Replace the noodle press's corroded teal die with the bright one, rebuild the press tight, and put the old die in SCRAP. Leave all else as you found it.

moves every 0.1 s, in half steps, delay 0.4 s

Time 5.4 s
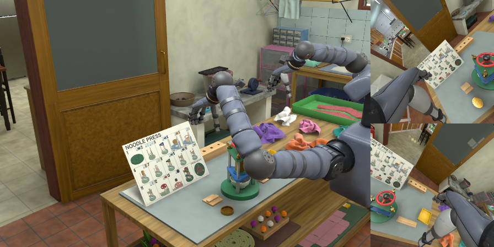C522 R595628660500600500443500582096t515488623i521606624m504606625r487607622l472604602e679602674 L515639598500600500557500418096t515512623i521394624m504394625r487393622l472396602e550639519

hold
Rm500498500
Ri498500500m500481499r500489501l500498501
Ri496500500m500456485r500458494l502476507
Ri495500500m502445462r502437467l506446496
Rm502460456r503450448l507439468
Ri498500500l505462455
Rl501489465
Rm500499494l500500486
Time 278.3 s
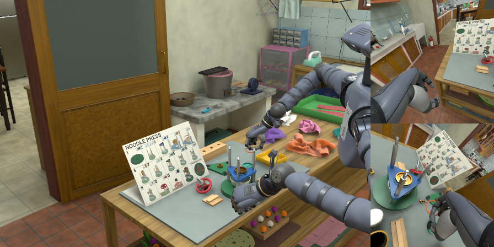C522 R574703677502600502400502508000t518539606i519552608m507543565r490541558l479541553e659622716 L541684530504591542600500491015t515474624i515432625m507457574r490460566l478461559e618645448

R452480404505536482500e345464431
R458526414504532483500
R469564434503526489500
R484584464500514494500
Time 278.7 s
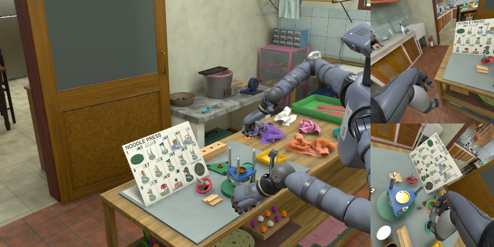C522 R568682664510599504403509525000t518539606i519552608m507544564r490541558l478541552e643613713 L541684530504591542600500491015t515474624i515432625m507457574r490460566l478461559e618645448

R496584490
R503570503e488532492
R503556503
R500538500
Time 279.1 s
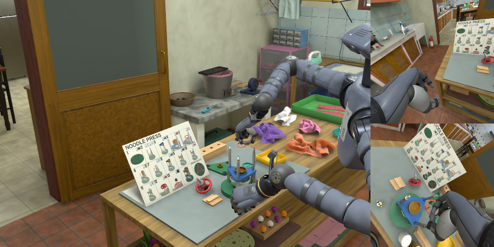C522 R560686646523597504414518548000t518539606i519552608m507544564r490542558l478541552e614611698 L541684530504591542600500491015t515474624i515432625m507457574r490460566l478461559e618646448

R500524497
R499508499
R501502501
R501500501
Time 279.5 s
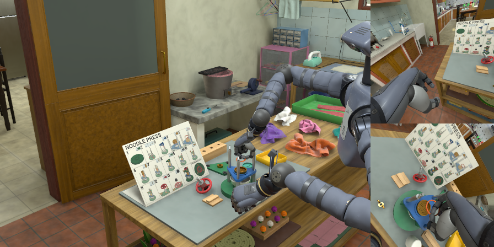C522 R560701645523597503415519549000t518539606i519552608m507544564r490542558l478541552e609619695 L541684531504591542600500491015t515474624i515432625m507457574r490460566l478461559e618645448

hold
hold
hold
hold
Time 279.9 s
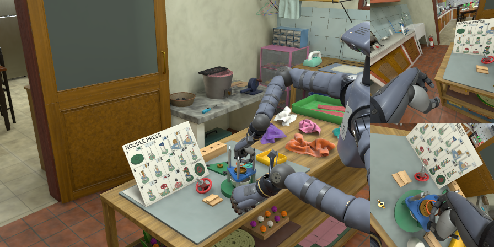C522 R559705644523597503415519549000t518539606i519552608m507544564r490542558l478541552e609621695 L541684530504591542600500491015t515474624i515432625m507457574r490460566l478461559e618645448

hold
R500516503497502500500 Le496506498
R501532504494502500500
R501534504
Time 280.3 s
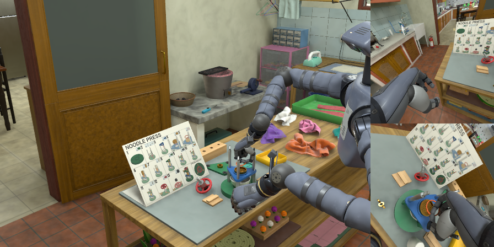C522 R559705644523597503415519549000t518539606i519552608m507544564r490542558l478541552e609621695 L541684530504591542600500491015t515474624i515432625m507457574r490460566l478461559e618645448

R500526503
R500520500
R500514500
R497506500
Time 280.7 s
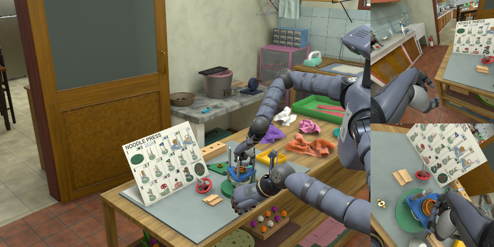C522 R560709645523597500415520549000t518539606i519552608m507544564r490542558l478541552e610624695 L541684530504591542600500491015t515474624i515432625m507457574r490460566l478461559e618646448

hold
R496500498
R496500498
R497500500
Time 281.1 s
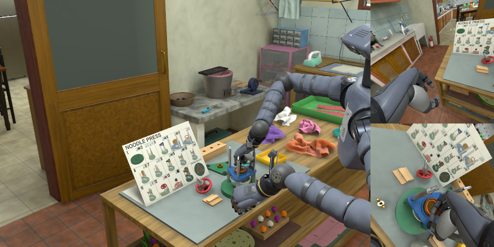C522 R559713645523597500415520549000t518539606i519552608m507544564r490542558l478541552e609627695 L541684530504591542600500491015t515474624i515432625m507457574r490460566l478461559e618646448

hold
hold
Rt500503499i500497499
Rt500501500i500499500
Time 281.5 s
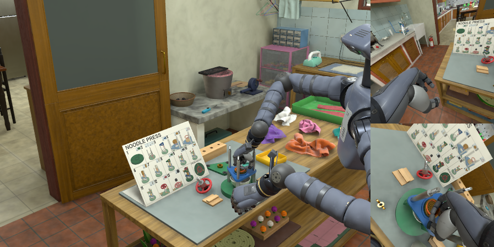C522 R559713645523597500415520549000t518539606i519552608m507544564r490542558l478541552e609627694 L541684530504591542600500491015t515474624i515432625m507457574r490460566l478461559e618646448

Rt500499500i500501500
Rt500498500i500503500
Rt500494500i499508500m500500502r500500502l500500501
Rt500494500i499508500m500499505
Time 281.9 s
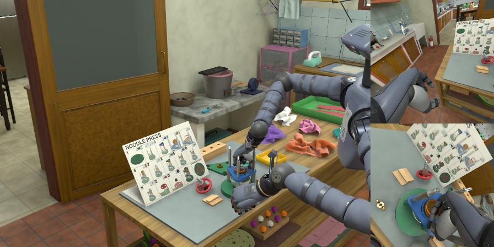C522 R558713645523597500415520549000t517539606i519552608m507544564r490542558l478541552e609627694 L541684530504591542600500491015t515474624i515432625m507457574r490460566l478461559e618646448

Rm499500506r501497504l501497503
Rm499500506r501498504l501497504
R500496500m500500505r500498503l501498503
R500482500m500500502r500500502
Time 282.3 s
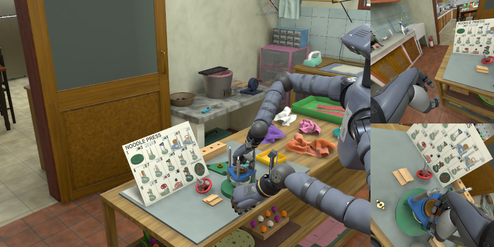C522 R558713645523597500415520549001t517535606i518558608m507544565r490541559l478541553e609627694 L541684530504591542600500491015t515474624i515432625m507457574r490460566l478461559e618646448

R500462500m500500502r500500502l500500501
R500444500e507464507 Le500498500
R500430500501500501500l500500501e509456508 Le501498499
R496420501504494507500r500501501l500501501e512458508
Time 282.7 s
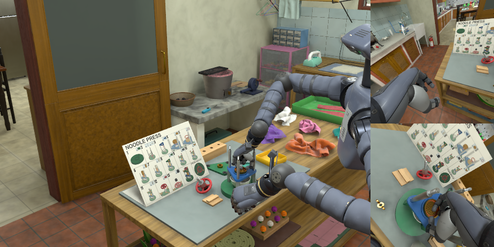C522 R558712645523597500415520549005t517532606i518562608m506544573r490539563l479538557e609627694 L541684530504591542600500491015t515474624i515432625m507457574r490460566l478461559e618646448

R489418502508486515500e518458514
R484428503509482519500l500501501e518464511
R486442505507482520500r500500501l500501501e519472512
R491464502505486514500e515486508
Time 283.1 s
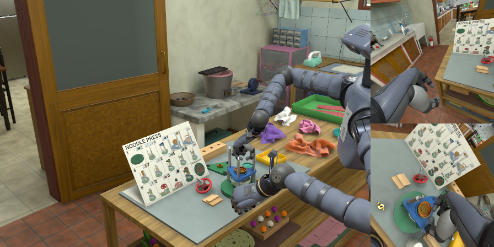C522 R558699645522598501415518549005t517532606i518562608m506544574r491539565l479538558e611620696 L541684530504591542600500491015t515474624i515432625m507457574r490460566l478461559e618645448

R491476502504490510500
R496492501
hold
hold
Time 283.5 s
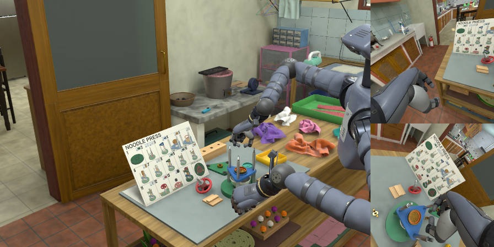C522 R555684646507599508407503538006t517532606i518562608m506544574r491540566l478539559e615613699 L541684530504591542600500491015t515474624i515432625m507457574r490460566l478461559e618646448

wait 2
Rt501497505i499504506
Rt500485514i497518515
Rt500472518i497533516
Rt499463511i499534508
Rt499472503i500524500
